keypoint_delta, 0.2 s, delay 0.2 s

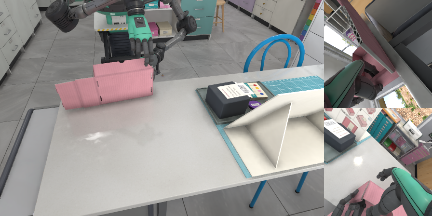R -57 354 711, -3 99 10, 31 11 -94, 84, tips 15 -3 125, 23 96 126, 6 96 125, -10 41 66, -21 39 60. L -42 468 725, 31 4 -95, 95 0 31, 3, tips 14 -38 123, 22 -56 123, 8 -56 123, -10 -44 56, -22 -41 51. Base. Camera 1284, 1 65 76, 100 -2 0

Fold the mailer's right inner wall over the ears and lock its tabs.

R511501500516500501481500502t500500500i500500500m500500500r500500499l500500500 L500502500496500499505500501t506463478i499515493m497514492r500500500l501500500 B500500500
